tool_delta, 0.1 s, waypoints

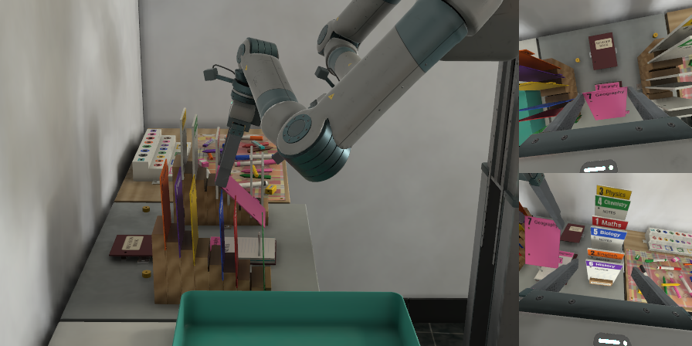R 49 577 1758, -77 63 1, 1 0 100, 128. L -73 565 1558, -28 96 0, 1 1 100, 104. Base. Camera 760, 0 34 94, 100 -1 0

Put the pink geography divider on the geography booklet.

R484501507501520500500 L505501533500468501492 B500500500
